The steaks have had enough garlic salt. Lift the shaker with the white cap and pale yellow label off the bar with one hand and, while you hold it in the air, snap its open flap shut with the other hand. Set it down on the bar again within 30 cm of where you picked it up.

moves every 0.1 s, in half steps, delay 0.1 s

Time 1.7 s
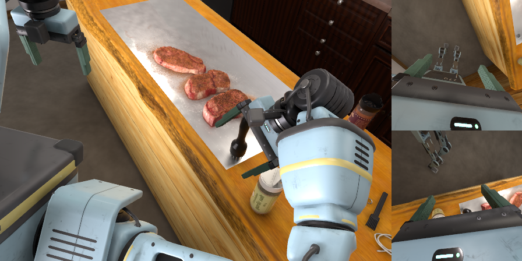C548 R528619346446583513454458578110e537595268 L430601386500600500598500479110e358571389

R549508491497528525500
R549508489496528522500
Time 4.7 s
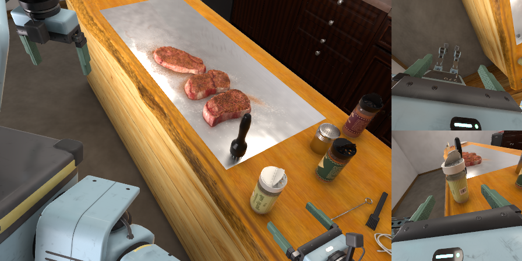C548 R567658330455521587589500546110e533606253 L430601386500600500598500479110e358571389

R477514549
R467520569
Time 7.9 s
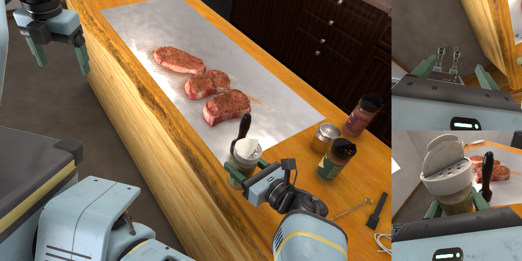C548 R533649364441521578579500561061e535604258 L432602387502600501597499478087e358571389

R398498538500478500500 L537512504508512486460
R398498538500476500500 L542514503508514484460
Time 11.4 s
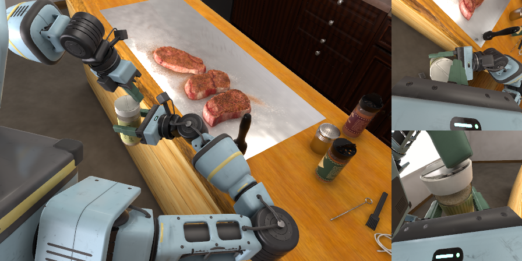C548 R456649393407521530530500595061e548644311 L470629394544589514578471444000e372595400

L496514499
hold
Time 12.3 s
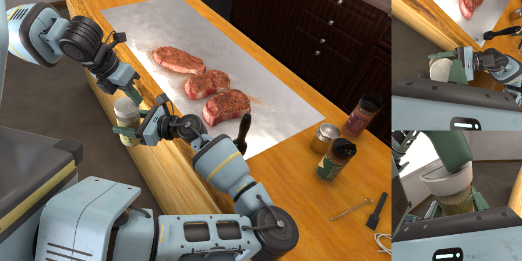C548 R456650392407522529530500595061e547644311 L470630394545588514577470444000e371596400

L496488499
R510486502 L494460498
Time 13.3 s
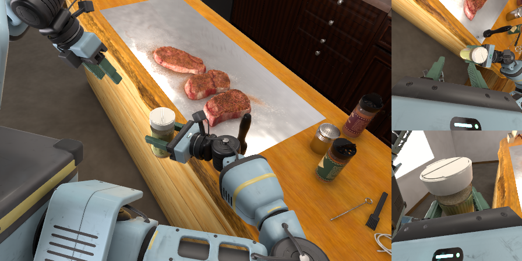C548 R483649383415521549550500587061e549622285 L452612393544589514578471444064e359588400

R603500461500522500500 L447482499499500502539e451490500
R603500461500522500500 L460486498
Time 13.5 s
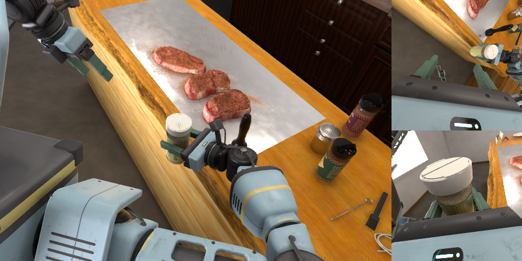C548 R494649379420521556558500582061e546614277 L445610393543589514578471444092e353587401

R603500461500524500500 L477492498
R603502461500524500500
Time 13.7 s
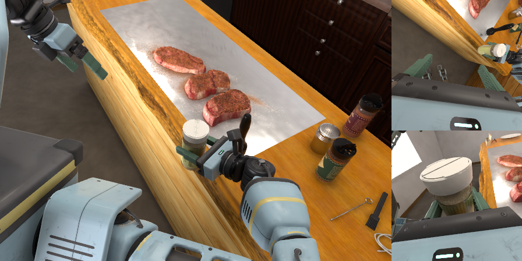C548 R505649374425521563565500576061e542608270 L442608392543589514578471444110e348586401

R603500461500522500500
R603500461500522500500
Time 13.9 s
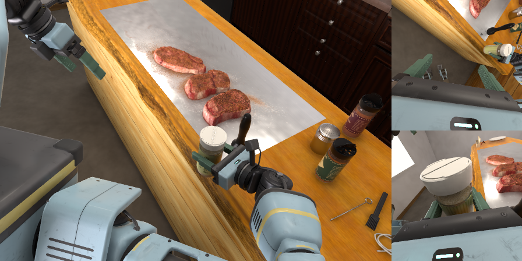C548 R517649370431521570571500570061e539604265 L441608392543589514578471444110e347586401

R603500461500522500500
R601502460500522500500
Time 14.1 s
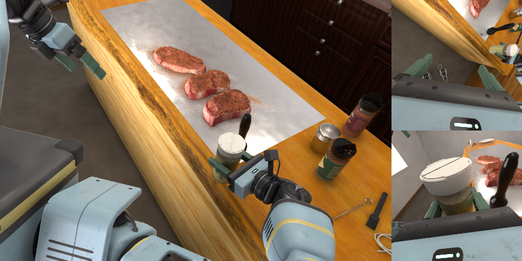C548 R528649366438521575577500564061e537602262 L441608392543589514578471444110e348586401

R603504461500524500500
R598510463500522500500
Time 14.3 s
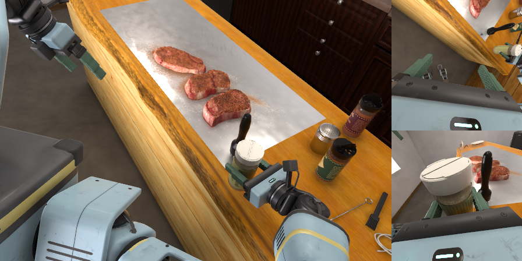C548 R539649361444520580582499557061e535602259 L441608392543589514578471444110e348586401

R578532470500518500500
R553554480500512500500
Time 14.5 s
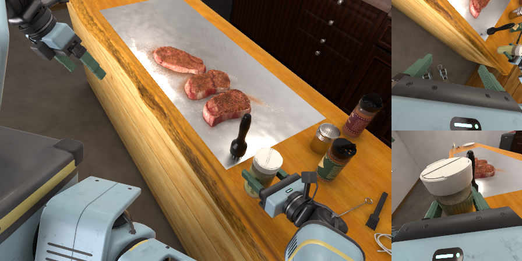C548 R549650357451520585586499550061e534602258 L441608392543589514578471444110e348586401

R528560489499506502500
R510554497
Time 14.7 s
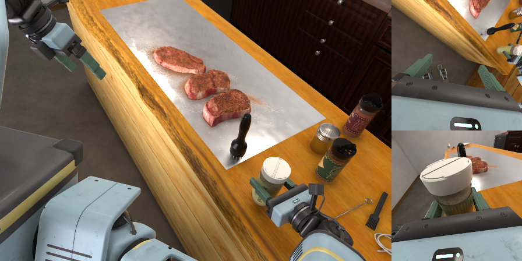C548 R554657355454520586588500547061e536605259 L441608392543589514578471444110e348586401

R500542500
R498530499
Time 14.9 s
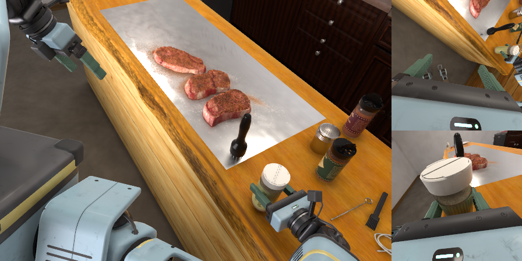C548 R555663355454520587588500547061e537607260 L441608392543589514578471444110e348586401

R498514499
hold
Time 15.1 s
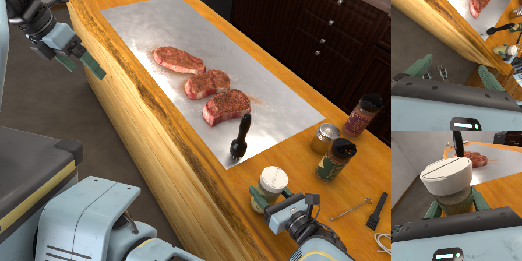C548 R555665355454520587588500547061e538609261 L441608392543589514578471444110e348586401

R500504500498500499500 L500500500
hold
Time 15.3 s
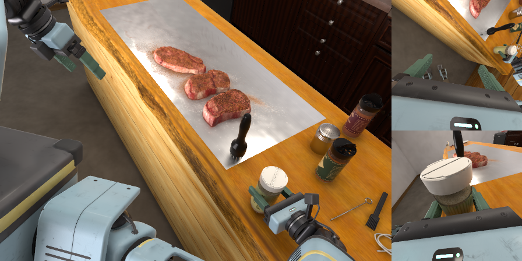C548 R555665355454520587588500547061e538609261 L441608392543589514578471444110e348586401

R500506500500500500540
R500506500500500500540
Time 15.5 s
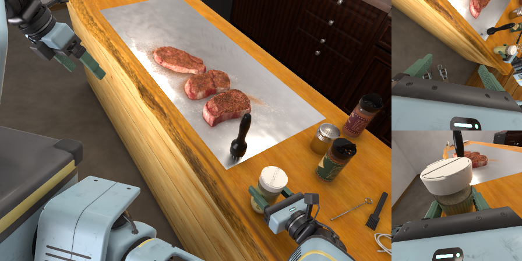C548 R555665355454520587588499547062e538609261 L441608392543589514578471444110e348586401

R500502500499500502540
R500500500499500502526
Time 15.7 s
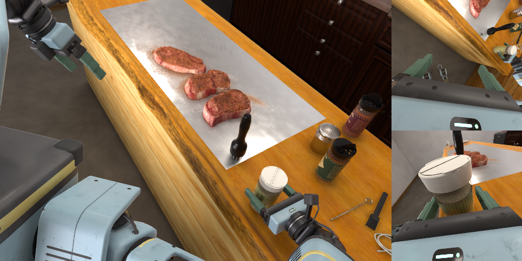C548 R555666355454520587588500547091e538609261 L441608392543589514578471444110e348586401

R498500499500500500500
hold
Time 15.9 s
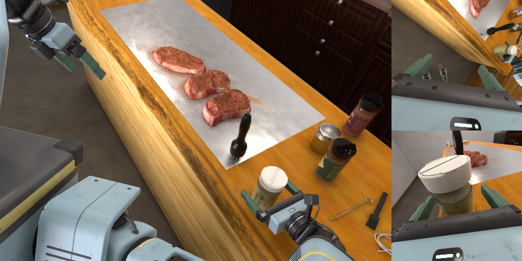C548 R555666355454520587588500547110e538609261 L441608392543589514578471444110e348586401

R501498496
R512494479
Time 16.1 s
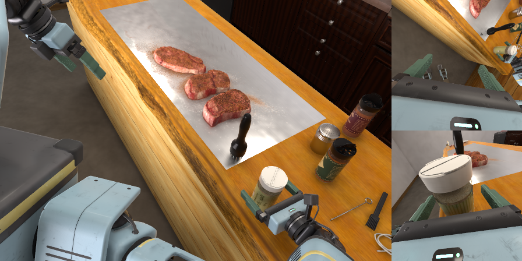C548 R555666355454520587588500547110e538609261 L441608392543589514578471444110e348586401

R524488456
R533482436
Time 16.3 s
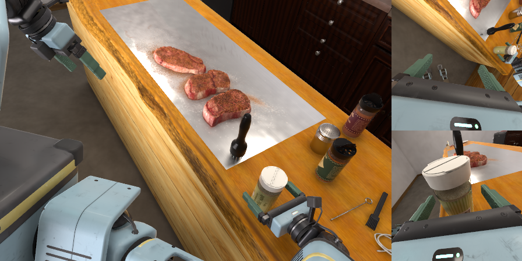C548 R557665352454520587588500547110e538609261 L441608392543589514578471444110e348586401

R540474425
R538466429
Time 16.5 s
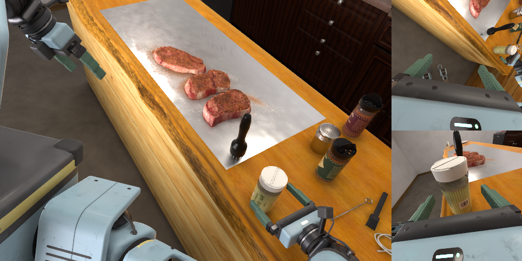C548 R560663344454520587589500547110e536607259 L441608392543589514578471444110e348586401

R533462438
R525464452
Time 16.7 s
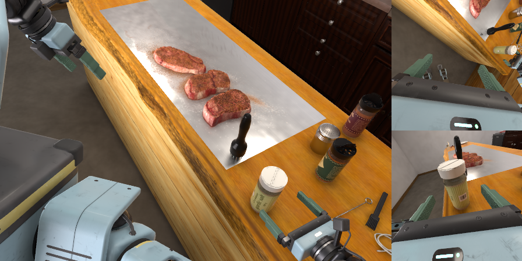C548 R564659337454520587589500547110e535605257 L441608392543589514578471444110e348586401

R520470465
R512482481
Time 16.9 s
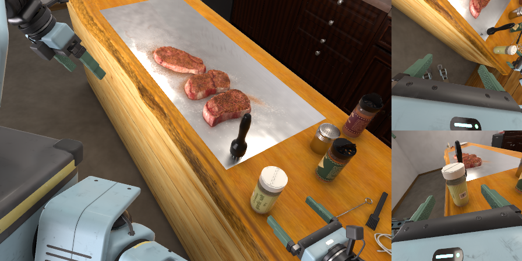C548 R567655332454520587589500547110e533604256 L441608392543589514578471444110e348586401

hold
hold
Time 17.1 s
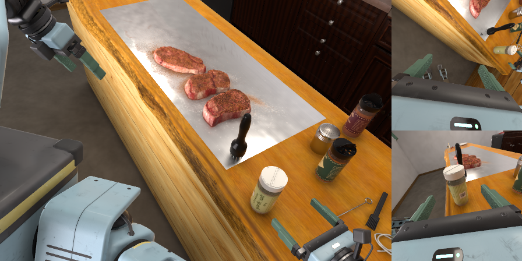C548 R568653330454520587588500547110e533603255 L441608392543589514578471444110e348586401

hold
hold
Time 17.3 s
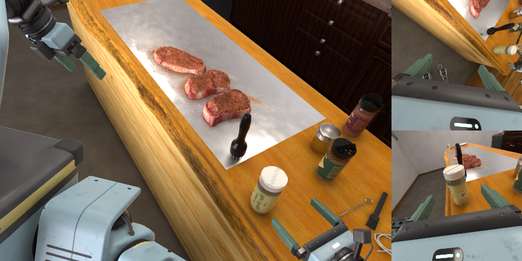C548 R568653330454520587588500547110e533603255 L441608392543589514578471444110e348586401

R500500500
hold
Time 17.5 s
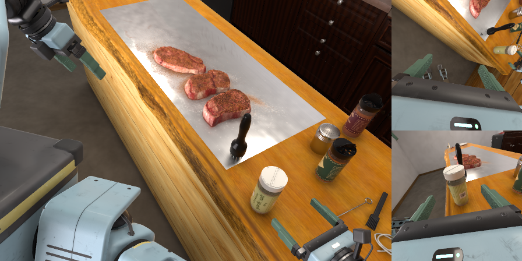C548 R568653330454520587588500547110e533603255 L441608392543589514578471444110e348586401

hold
hold
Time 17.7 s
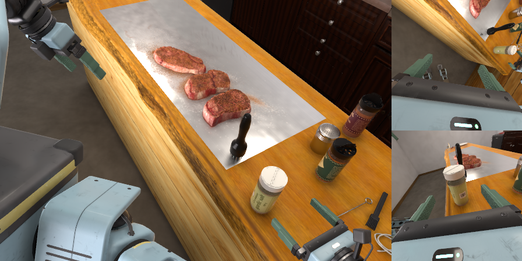C548 R568653330454520587588500547110e533603255 L441608392543589514578471444110e348586401

hold
hold
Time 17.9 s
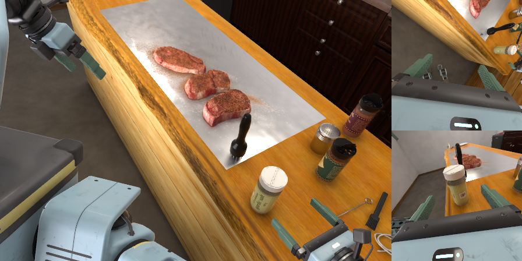C548 R568653330454520587588500547110e533603255 L441608392543589514578471444110e348586401

done
